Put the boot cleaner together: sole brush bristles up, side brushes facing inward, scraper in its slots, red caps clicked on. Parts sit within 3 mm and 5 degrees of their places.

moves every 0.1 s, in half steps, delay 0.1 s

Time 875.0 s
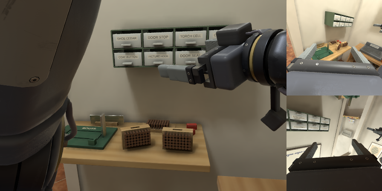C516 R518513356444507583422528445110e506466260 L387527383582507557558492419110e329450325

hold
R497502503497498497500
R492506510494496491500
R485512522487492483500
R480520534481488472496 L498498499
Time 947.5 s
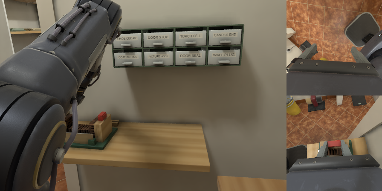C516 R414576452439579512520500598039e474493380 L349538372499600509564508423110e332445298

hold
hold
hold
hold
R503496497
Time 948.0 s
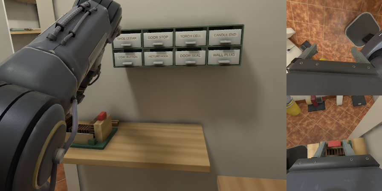C516 R414575452439579512520500598052e474493380 L349538372499600509564508423110e332445298

R511486495
R525472492500500498500
R538458486501502496500
R555452472501506489540
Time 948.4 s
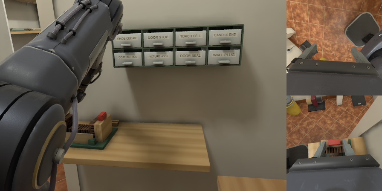C516 R416572452440579512520500598052e476490379 L349538372499600509564508423110e332445298

R572450451501512479540
R580454434501518471540
R584460425504520466540
R585464421505522464540
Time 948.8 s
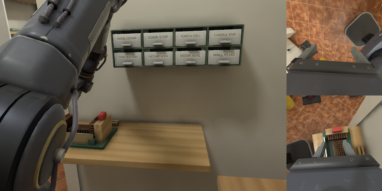C516 R432561441455587519529495596068e480468363 L349538372499600508564507423110e332445299

R585466421506522466535
R582466424507522469500
R574470432506518474500
R557478446505512480500
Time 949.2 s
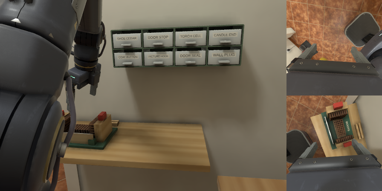C516 R449555425479594528541482589110e477453345 L349538372499600508564507423110e332445299

R538484462503508487500
R519492479
R508496490
hold
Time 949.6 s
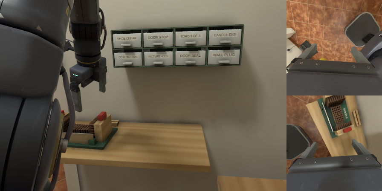C516 R456552419488594531544477587110e477450340 L349538372499600509564508423110e332445299

hold
hold
hold
hold
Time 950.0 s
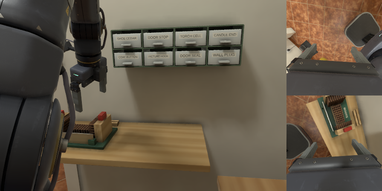C516 R456552419488594531544477587110e477449339 L349538372499600509564508423110e332445299

hold
hold
hold
hold
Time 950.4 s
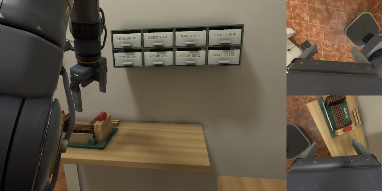C516 R456552419488594531544477587110e477449339 L349538372499600509564508423110e332445299

done
